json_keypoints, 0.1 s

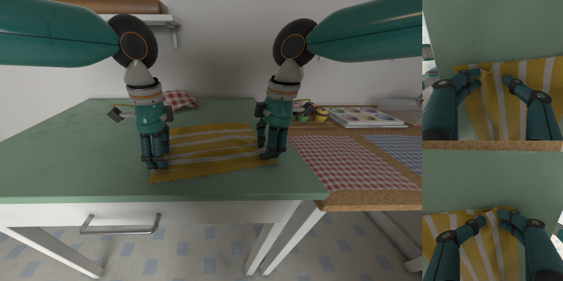R 494 -145 818, 3 0 -100, -100 -9 -3, 21, tips 0 -20 144, 12 15 145, -12 21 145. L 467 123 820, 3 1 -100, 100 1 3, 39, tips 0 27 146, 12 -29 147, -12 -29 147. Base. Head 0 36. Camera 196 0 1060, 81 0 -58, 0 -100 0
{"right": {"points": [490.9, -145.1, 937.6, 514.6, -142.9, 818.2, 473.6, -146.5, 817.1], "thumb": [0.0, -20.0, 143.6], "index": [11.5, 15.5, 145.0], "middle": [-11.5, 20.9, 145.2]}, "left": {"points": [463.1, 121.6, 939.5, 496.1, 123.1, 820.5, 437.5, 122.2, 818.6], "thumb": [0.0, 27.0, 145.6], "index": [11.5, -28.8, 146.9], "middle": [-11.5, -28.8, 146.7]}, "base": [0.0, 0.0, 0.000], "head": [-0.001, 0.621]}

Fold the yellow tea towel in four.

{"right": {"points": [490.8, -145.1, 939.6, 515.7, -142.9, 820.3, 472.5, -146.6, 819.1], "thumb": [0.0, -22.0, 144.6], "index": [11.5, 15.9, 146.0], "middle": [-11.5, 22.0, 146.2]}, "left": {"points": [463.8, 121.6, 940.5, 496.4, 123.1, 821.6, 439.4, 122.3, 819.6], "thumb": [0.0, 26.9, 145.6], "index": [11.5, -26.9, 146.9], "middle": [-11.5, -26.8, 146.7]}, "base": [0.0, 0.1, 0.000]}
